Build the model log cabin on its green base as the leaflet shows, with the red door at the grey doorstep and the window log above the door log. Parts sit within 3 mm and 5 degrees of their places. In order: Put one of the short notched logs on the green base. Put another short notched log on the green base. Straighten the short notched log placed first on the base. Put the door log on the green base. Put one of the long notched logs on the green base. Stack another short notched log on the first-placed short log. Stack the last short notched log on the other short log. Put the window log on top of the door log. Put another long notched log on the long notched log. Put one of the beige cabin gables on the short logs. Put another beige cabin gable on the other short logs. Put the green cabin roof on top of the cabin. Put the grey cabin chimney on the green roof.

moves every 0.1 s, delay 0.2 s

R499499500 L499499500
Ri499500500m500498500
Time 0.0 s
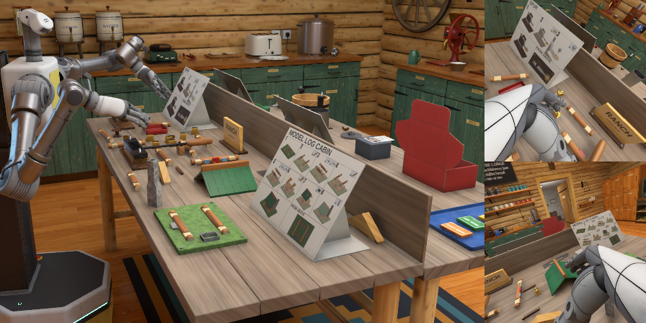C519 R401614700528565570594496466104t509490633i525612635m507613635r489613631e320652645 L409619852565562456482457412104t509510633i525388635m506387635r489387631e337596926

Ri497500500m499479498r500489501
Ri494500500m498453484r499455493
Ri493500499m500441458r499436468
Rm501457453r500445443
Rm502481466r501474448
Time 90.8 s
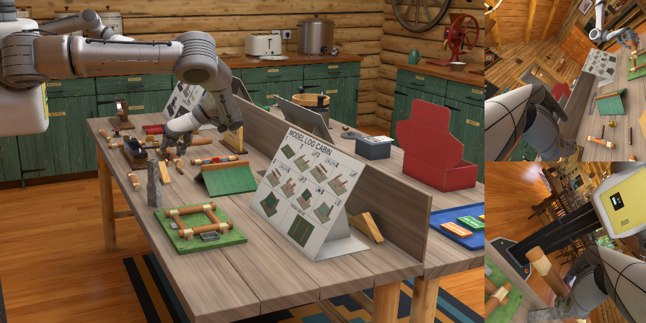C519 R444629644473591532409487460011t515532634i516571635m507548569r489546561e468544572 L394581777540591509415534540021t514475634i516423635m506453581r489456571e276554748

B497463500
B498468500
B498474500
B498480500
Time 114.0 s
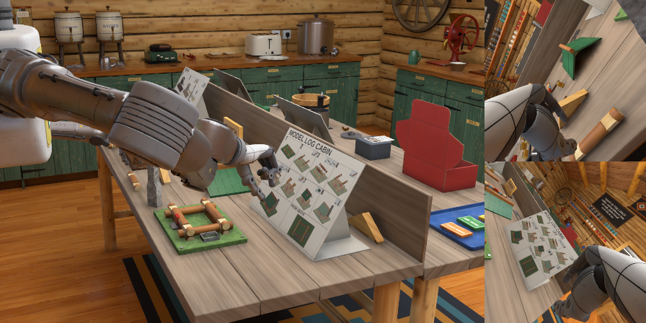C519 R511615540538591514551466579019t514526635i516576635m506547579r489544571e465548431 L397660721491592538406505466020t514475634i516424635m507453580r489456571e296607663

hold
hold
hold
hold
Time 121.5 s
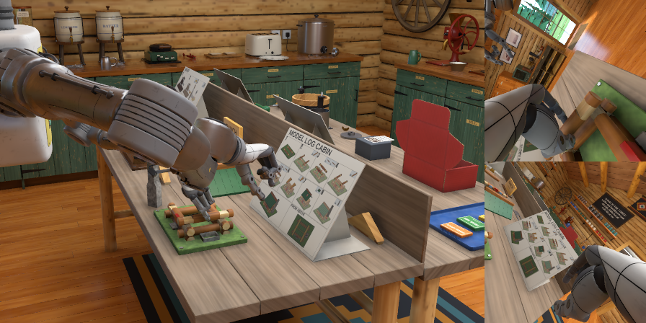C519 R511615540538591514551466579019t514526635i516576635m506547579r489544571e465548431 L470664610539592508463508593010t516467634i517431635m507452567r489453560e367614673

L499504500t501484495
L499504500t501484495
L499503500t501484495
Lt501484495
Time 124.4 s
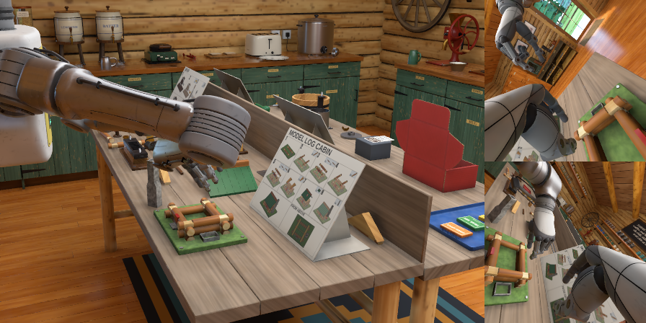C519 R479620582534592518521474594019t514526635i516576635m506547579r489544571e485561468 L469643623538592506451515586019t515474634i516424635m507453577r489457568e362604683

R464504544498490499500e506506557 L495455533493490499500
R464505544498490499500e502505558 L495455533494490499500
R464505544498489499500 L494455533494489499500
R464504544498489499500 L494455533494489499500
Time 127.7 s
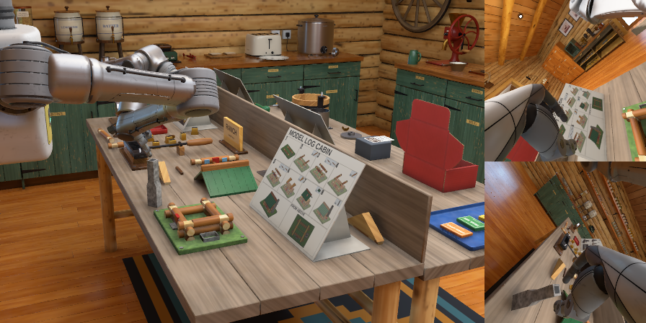C519 R420630662529592526460487591019t514526635i516576635m506547579r489544571e469562560 L462598661541591500426534558020t514475634i516424635m507453580r489457571e341577702

B503536500
B504540500
B504544500
L500499499 B504547500
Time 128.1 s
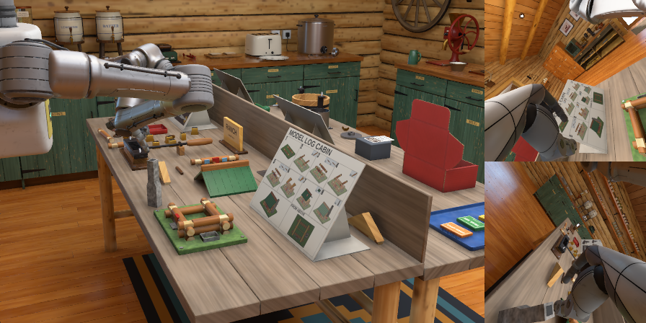C519 R416629674529592526460487591019t514526635i516576635m506547579r489544571e465562572 L458598674541591500426534558020t514475634i516424635m507453580r489457571e338577714

B504550501
B505554501
B505557500
B505559500
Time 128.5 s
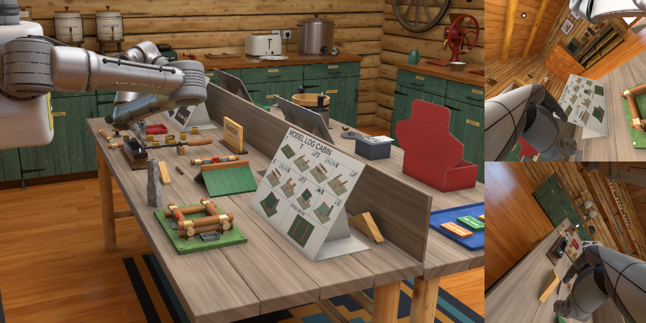C519 R410630692529592526460487591019t514526635i516576635m506547579r489544571e460562590 L453598692541591500426534558020t514475634i516424635m507453580r489457571e332577733

B505561500
B506563500
B506565500
B506566501
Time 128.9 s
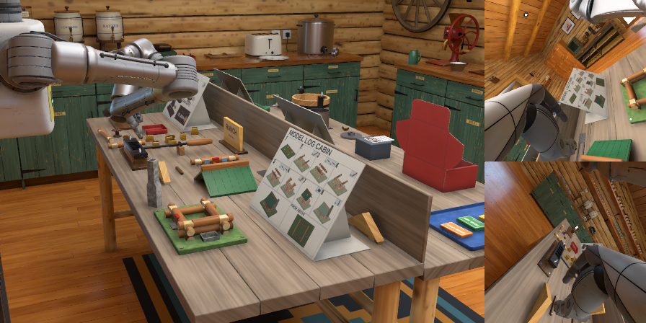C519 R404630712529592526460487591019t514526635i516576635m506547579r489544571e452562613 L446598712541591500426534558020t514475634i516424635m507453580r489457571e325577756

B505567501
B506568500
B506568500
B506567500
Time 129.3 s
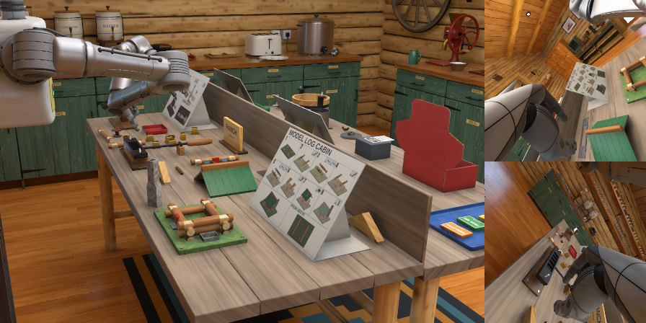C519 R395630741529592526460487591019t514526635i516576635m506547579r489544571e444562639 L437598741541591500425534557020t514475634i516424635m507453580r489457571e317577782

B505567500
B506566500
B506565501
B505563501
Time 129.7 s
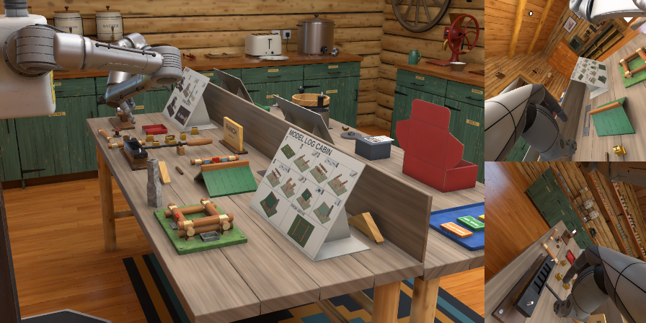C519 R387630768529592526460487591019t514526635i516576635m506547579r489544571e436562666 L429598768541591500425534557020t514475634i516424635m507453580r489457571e308577808

B505562500
B505559500
B505557500
B505554500
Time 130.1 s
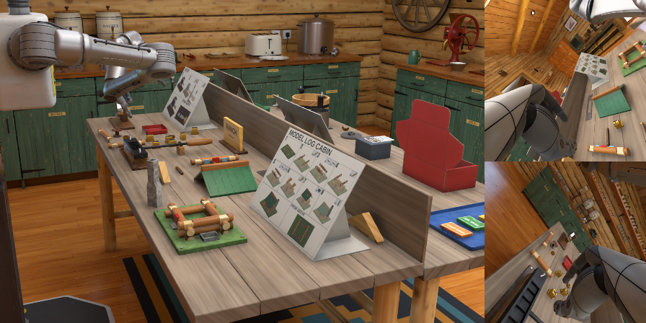C519 R378630793529592526460487591019t514526635i516576635m506547579r489544571e428562691 L421598793541591500425534557020t514475634i516424635m507453580r489457571e300577833

B505551500
B504548501
B503545501
B503541500
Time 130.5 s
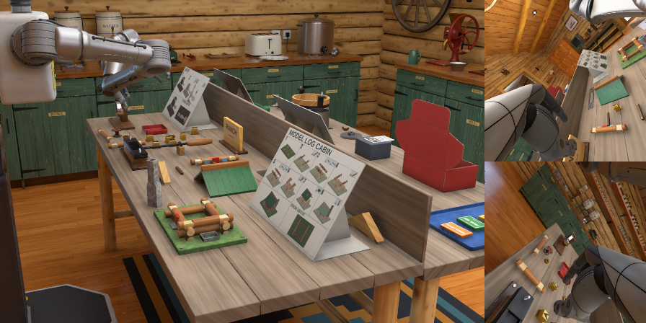C519 R372630815529592526460487591019t514526635i516576635m506547579r489544571e422562713 L414598815541591500425534557020t514475634i516424635m507453580r489457571e294577855

B503536500
B503532500
B503528500
B502524500
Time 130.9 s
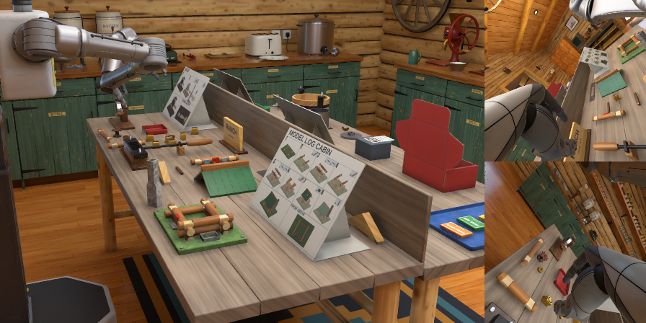C519 R366630831529592526460487591019t514526635i516576635m506547579r489544571e416562729 L409598831541591500425534557020t514475634i516424635m507453580r489457571e288577871

B502519500
B501514500
B501510500
hold
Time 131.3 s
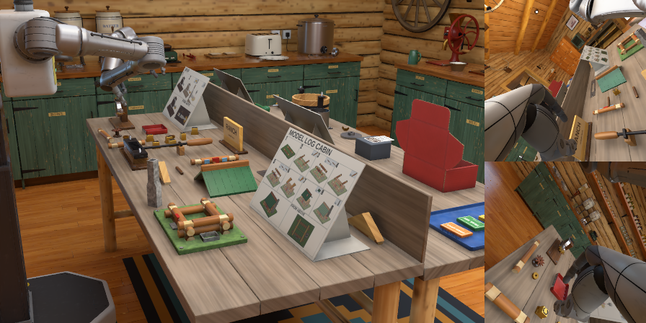C519 R363630841529592526460487591019t514526635i516576635m506547579r489544571e413562739 L406598841541591500425534557020t514475634i516424635m507453580r489457571e285577881

hold
hold
hold
hold
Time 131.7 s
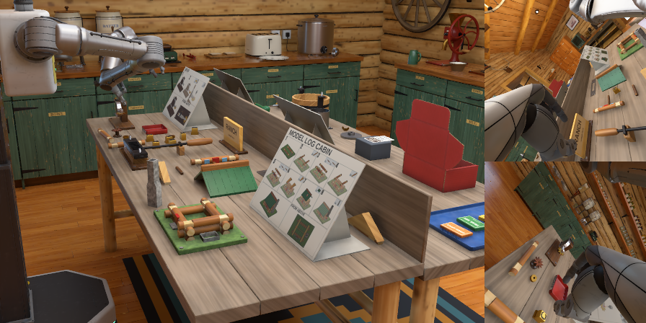C519 R362630843529592526460487591019t514526635i516576635m506547579r489544571e413562741 L405598843541591500425534557020t514475634i516424635m507453580r489457571e285577883

hold
R500507499 L499499499
R500517498
R501531497
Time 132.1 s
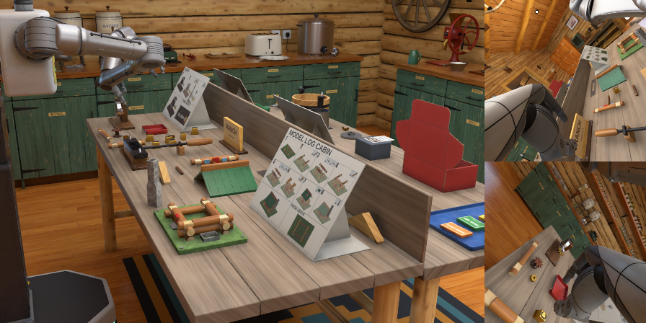C519 R363630843529592526460487591019t514526635i516576635m506547579r489544571e412562741 L405598843541591500425534557020t514475634i516424635m507453580r489457571e284577883

R501543497
R501552497e487543494
R501555497e485544493
R501554497501501500500e483543492
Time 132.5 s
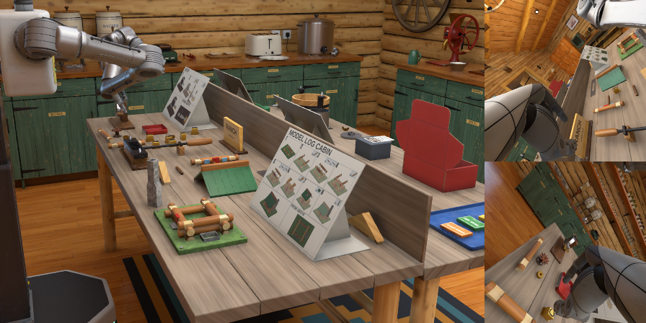C519 R363641843529592526460487591019t514526635i516576635m506547579r489544571e410573740 L405597843541591500425534557020t514475634i516424635m507453580r489457571e284577883

R501550497
R501537497
R500524498
R500511499
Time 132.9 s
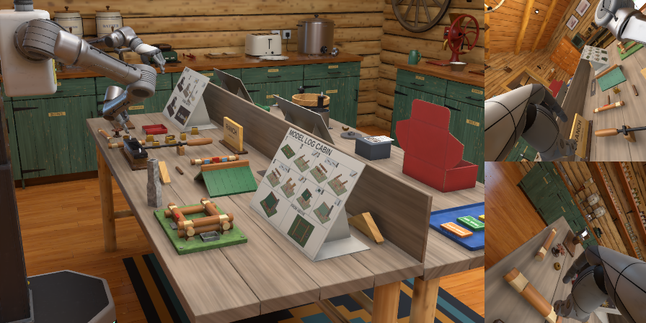C519 R364664843529592526461487591019t514526635i516576635m506547579r489544571e404590737 L405597843541591500425534557020t514475634i516424635m507453580r489457571e284577883

hold
hold
hold
R499502497
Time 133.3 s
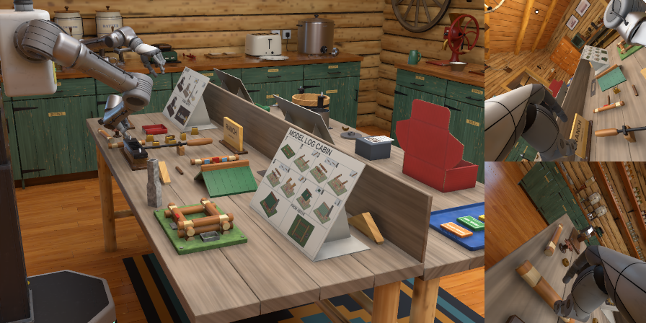C519 R364671842529592526461486591019t514526635i516576635m506547579r489544571e401595735 L405597843541591500425534557020t514475634i516424635m507453580r489457571e284577883

R499507497500499500500
R499512497e492513496
R499515498t501503500i500498500e488520493
R499513498t501506500i500495500e488520493
R499510498t501506500e490515495
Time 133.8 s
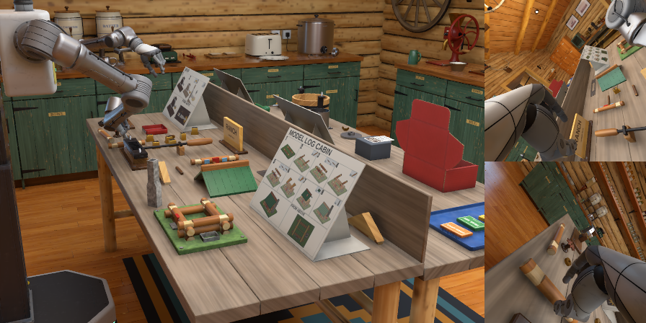C519 R364673842529592526460487591019t514526635i516576635m506547579r489544571e400598734 L405597843541591500425534557020t514475634i516424635m507453580r489457571e284577883

Rt501505500i500495500
R500501499t501505500i500495500
Rt501505500i500495500
Rt500503499i500496499
